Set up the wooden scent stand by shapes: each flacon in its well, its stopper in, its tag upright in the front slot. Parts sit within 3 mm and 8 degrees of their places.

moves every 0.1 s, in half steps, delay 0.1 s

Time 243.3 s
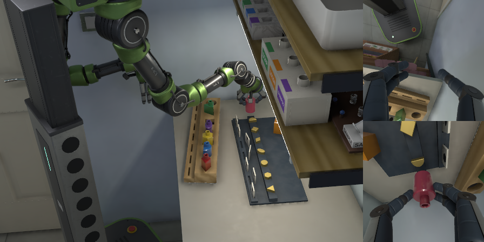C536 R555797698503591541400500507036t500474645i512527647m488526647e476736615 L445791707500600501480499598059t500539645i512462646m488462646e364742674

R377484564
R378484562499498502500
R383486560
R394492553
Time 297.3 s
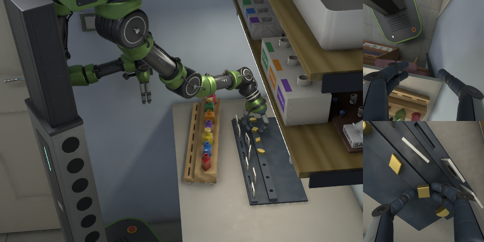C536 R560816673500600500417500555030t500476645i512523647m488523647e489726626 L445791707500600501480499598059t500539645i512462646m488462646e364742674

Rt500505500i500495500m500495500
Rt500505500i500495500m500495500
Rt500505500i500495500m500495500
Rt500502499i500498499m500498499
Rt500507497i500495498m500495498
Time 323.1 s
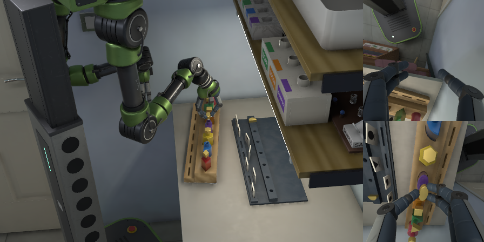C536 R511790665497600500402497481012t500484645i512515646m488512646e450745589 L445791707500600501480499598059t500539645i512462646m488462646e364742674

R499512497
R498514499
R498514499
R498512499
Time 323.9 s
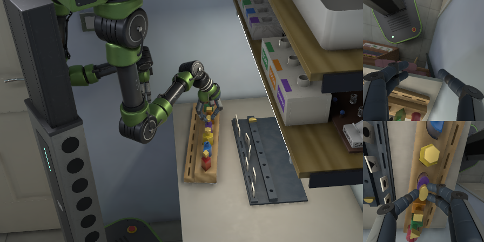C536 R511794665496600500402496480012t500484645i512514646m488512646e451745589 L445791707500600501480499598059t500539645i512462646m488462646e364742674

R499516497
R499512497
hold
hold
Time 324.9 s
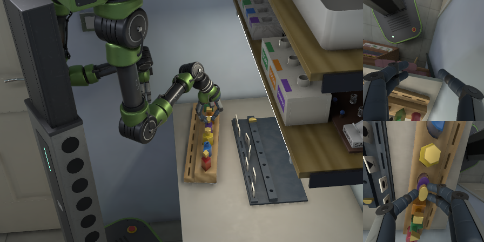C536 R511795665496600499402496480015t500482645i512515646m488513646e450745589 L445791707500600501480499598059t500539645i512462646m488462646e364742674

R498494499t500496500i500505500m500508500
R499480497
R500466494500502500500i500503501
R508460473500508500500t500499501
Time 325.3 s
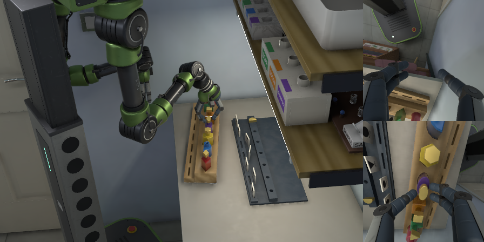C536 R512794665496600499402496480025t500478645i512520646m488520646e451745589 L445791707500600501480499598059t500539645i512462646m488462646e364742674

R517462447501516498500
R527474412501526498500
R536486388501534498500
R541498374499540497500
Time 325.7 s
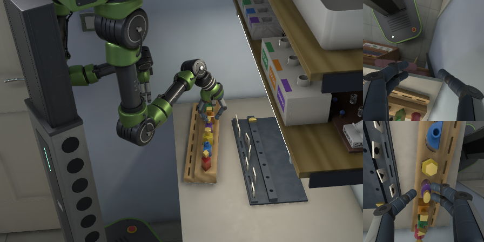C536 R515788655496600500401496490027t500477646i512522647m488521646e449745587 L445791707500600500480500598059t500539645i512462646m488462646e364742674

R543504369499546497500
R544508371497548497500
R544508371497548497500
R543508373497548497500
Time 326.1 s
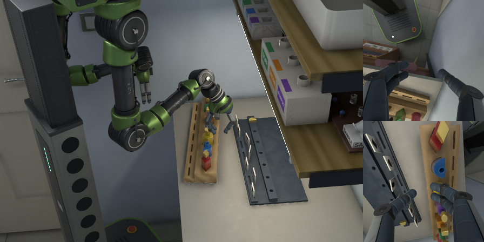C536 R522789634497600501401497517027t500477646i512522647m488521646e443745581 L445791707500600501480499598059t500539645i512462646m488462646e364742674

R542508371499548497500
R542508373499546497500
R539508378497540497500
R534508393497532497500
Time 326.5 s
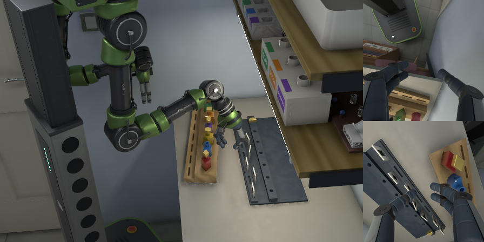C536 R530790612499600501410498543027t500477646i512522647m488521646e438745581 L445791707500600501480499598059t500539645i512462646m488462646e364742674

R529506413497524497500
R521504435499516497500
R514502456498510499500
R507500475498506499500
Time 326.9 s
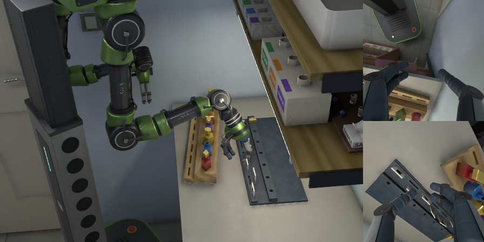C536 R534791598500600501416499555027t500477646i512522647m488521646e438745583 L445791707500600501480499598059t500539645i512462646m488462646e364742674

hold
hold
hold
hold
B501500496
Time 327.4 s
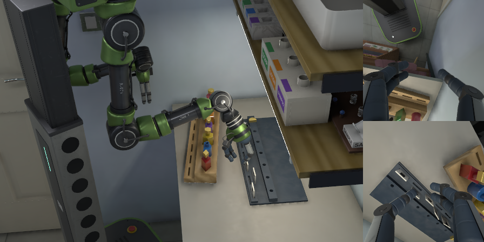C536 R535791596500600500417500556027t500477646i512522647m488521646e438745583 L445791707500600501480499598059t500539645i512462646m488462646e364742674

B504500485
B509500469
B514500454
B517500441
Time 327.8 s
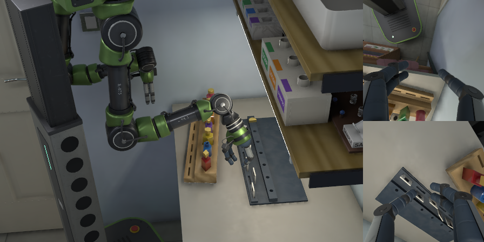C536 R535791589500600500421500561027t500477646i512522647m488521646e438745583 L451791705500600501486499599059t500539645i512462646m488462646e368742676

B520499433
B521499428
B521499428
B519499432
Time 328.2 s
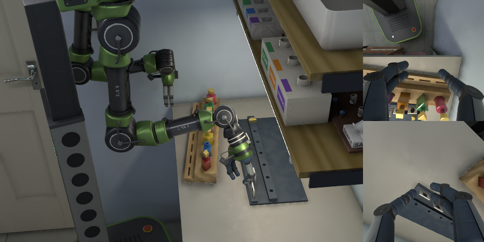C536 R534791568500600500434500575027t500477646i512522647m488521646e437745580 L475791698500600501506499600059t500539645i512462646m488462646e385742685

B517499440
B513500452
B509500466
B505500483
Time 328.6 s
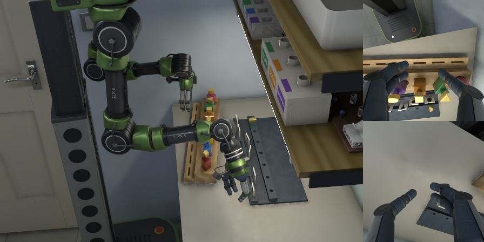C536 R529791550500600500447500585027t500477646i512522647m488521646e435745578 L492791688500600501522499598059t500539645i512462646m488462646e403742691

hold
hold
hold
hold
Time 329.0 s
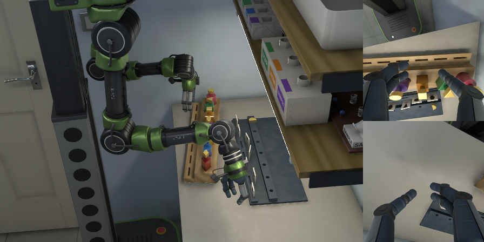C536 R528791549500600500449500586027t500477646i512522647m488521646e435745578 L493791687500600501524499597059t500539645i512462646m488462646e406742692

hold
L515496501t500494500i500506500m500506500
L531490503500498500500t500488500i500512500m500512500
L558484504500494500500t500488500i500512500m500512500
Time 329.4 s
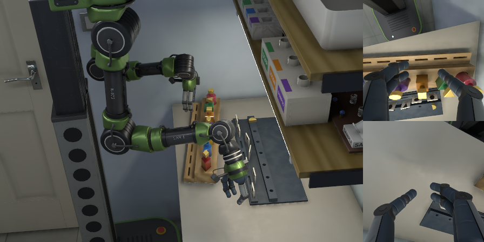C536 R529791549500600500449500586027t500477646i512522647m488521646e435745578 L495791687500600501524499597055t500536645i512464647m488464647e407742691

L582480504500490500500i500507500m500507500
L606484502500488500500t500492498i500506499m500506499
L620490498500486500500t500497500i500503500m500503500
L626506498500484500500t500493498i500506499m500506499
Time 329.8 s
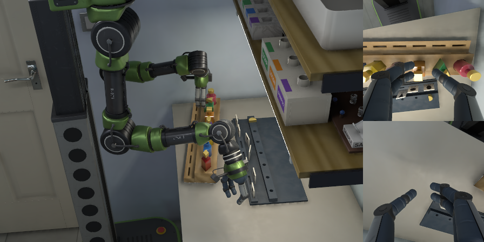C536 R528791549500600500449500586027t500477646i512522647m488521646e435745578 L509788688500600500518500598032t500524645i512475646m488475646e420745687

L628518499500482500500t500483494i500514496m500514496
L626530503501480498500t500498500i500502500m500502500
L624536509501480498500t500505502i500497501m500497501
L621542512499482497500t500510504
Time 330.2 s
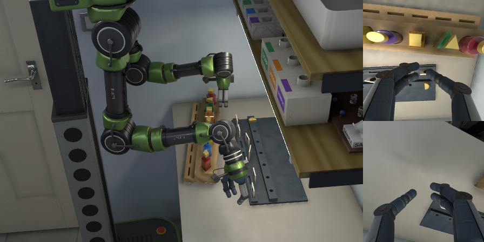C536 R529791549500600500449500586027t500477646i512522647m488521646e435745578 L531792688499600501508500600016t500516642i512482645m488482645e442744683

L620546515499482497500
L609550516499484497500
L595556515501486498500
L568558512500490500500
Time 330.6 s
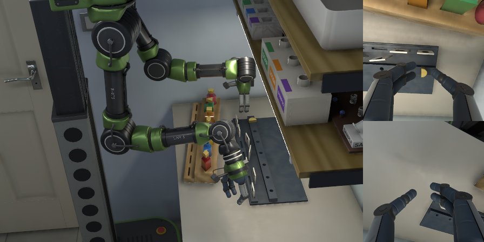C536 R529791549500600500449500586027t500477646i512522647m488521646e435745578 L551800690500600500498500600029t500523645i512477646m488477646e464739682

L546558508500492500500
L522548504
L508536503
hold
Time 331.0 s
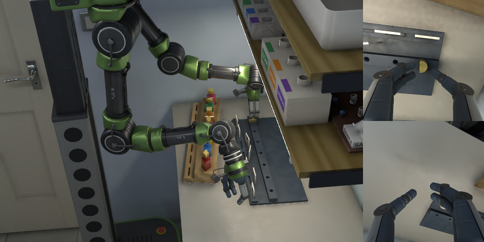C536 R529791549500600500449500586027t500477646i512522647m488521646e435745578 L559809691499600500493500600029t500523645i512477646m488477646e477732681

L497508501
hold
hold
hold
hold
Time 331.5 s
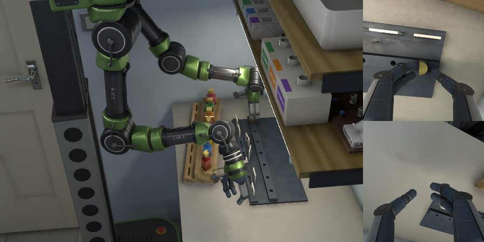C536 R529791549500600500449500586027t500477646i512522647m488521646e435745578 L559811691500600500493500600029t500523645i512477646m488477646e478732681

hold
hold
L496496501
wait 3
L500510500501498498500
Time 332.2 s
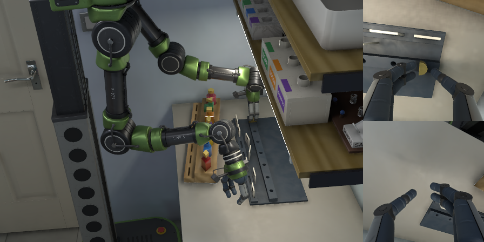C536 R529791549500600500449500586027t500477646i512522647m488521646e435745578 L559811691500600500493500600029t500523645i512477646m488477646e477732681

L502520501
L502526501
L500524500
hold
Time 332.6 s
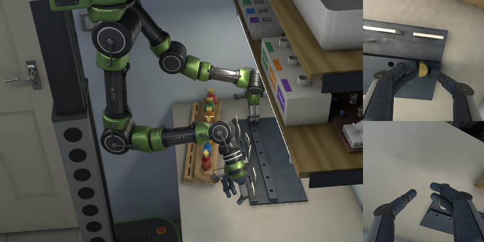C536 R529791549500600500449500586027t500477646i512522647m488521646e435745578 L559814691500600500492500600029t500523645i512477646m488477646e479731681

L498506499
hold
hold
hold
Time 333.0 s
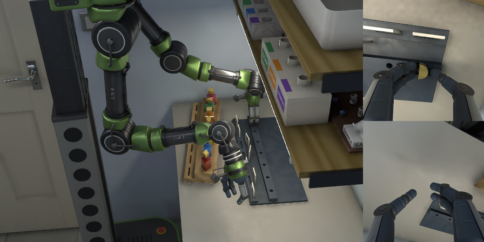C536 R529791549500600500449500586027t500477646i512522647m488521646e435745578 L559815691500600501492499600029t500523645i512477646m488477646e480731681

hold
L499500502
hold
Lt500501500
hold
hold
Lt500496500i500504500m500504500
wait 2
Lt500496500i500504500m500504500
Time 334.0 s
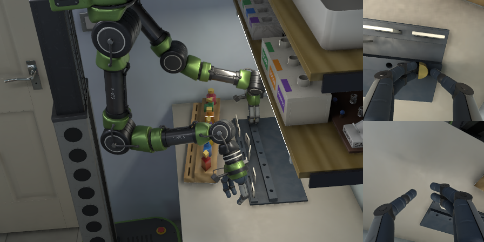C536 R529791549500600500449500586027t500477646i512522647m488521646e435745578 L560815691500600500492500600024t500521645i512480646m488480646e480731681

Lt500496500i500504500m500504500
Lt500496500i500504500m500504500
Lt500496500i500504500m500504500
Lt500499500i500499500m500499500
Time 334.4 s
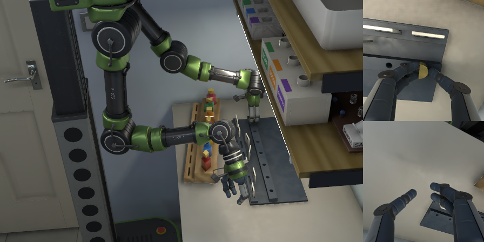C536 R529791549500600500449500586027t500477646i512522647m488521646e435745578 L560815691500600500492500600017t500518645i512484647m488484647e480731681

Lt500495498i500503499m500503499
Lt500490496i500507497m500507497
Lt500488495i500510496m500510496
hold
hold
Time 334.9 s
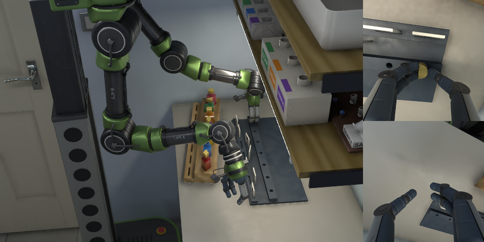C536 R529791549500600500449500586027t500477646i512522647m488521646e435745578 L560816691500600500492500600014t500516644i512484646m488484646e480731681

hold
L498484499
L496466499500502500500
L491448490500508500500
L480442480500518500500
L465444462500528500500
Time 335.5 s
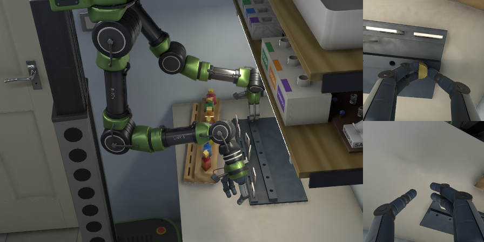C536 R529791549500600500449500586027t500477646i512522647m488521646e435745578 L559811691500600500494500600014t500516644i512484646m488484646e477732681

L454452450499538502500
L449460441499542502500
L447468441497546501500
L451474442498546499500
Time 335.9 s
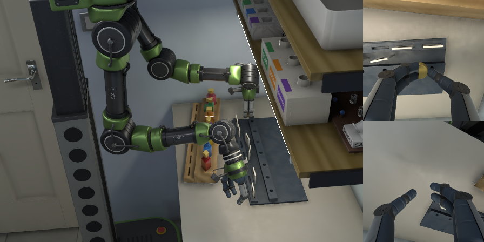C536 R528791549500600500449500586027t500477646i512522647m488521646e435745578 L553803683500600500513500599014t500516644i512484646m488484646e466738679

L452478444497546501500
L453480447499546502500
L453482447499546502500
L454482450500546500500
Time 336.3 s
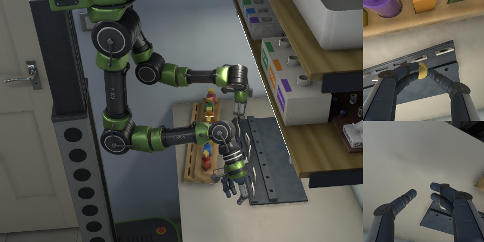C536 R529791549500600500449500586027t500477646i512522647m488521646e435745578 L545799674499600499539501592014t500516644i512484646m488484646e455742679

L456482450498546499500
L456480450498548499500
L458482451497548501500
L457482453499546502500
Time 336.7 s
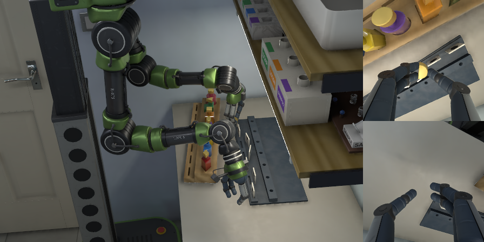C536 R529791549500600500449500586027t500477646i512522647m488521646e435745578 L538796665499600500562501578014t500516644i512484646m488484646e446744680

L457482453499546502500
L456482450497546501500
L456482450497546501500
L457480448497546501500
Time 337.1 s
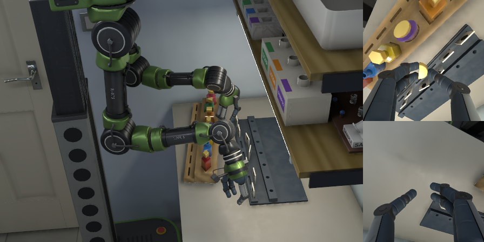C536 R529791549500600500449500586027t500477646i512522647m488521646e435745578 L531793657498600500581502558014t500516644i512484646m488484646e439745681

L454480450498546499500
L453480447500546500500
L451482446499546502500
L451480442499546502500
